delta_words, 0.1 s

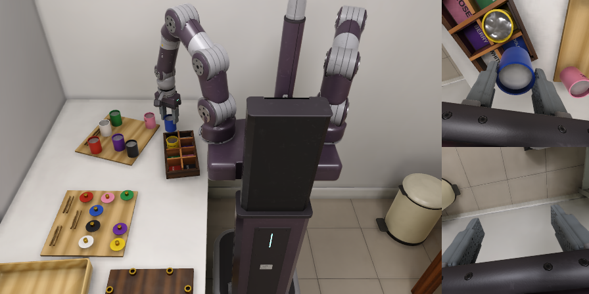R 456 959 1243, 0 100 0, -100 0 -1, 94. L -202 932 1219, 0 100 -1, -88 1 47, 48. Base. Camera 1072, 1 67 74, 100 -1 0

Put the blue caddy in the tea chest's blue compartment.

R right 0 L down 4 close 6 B500500500
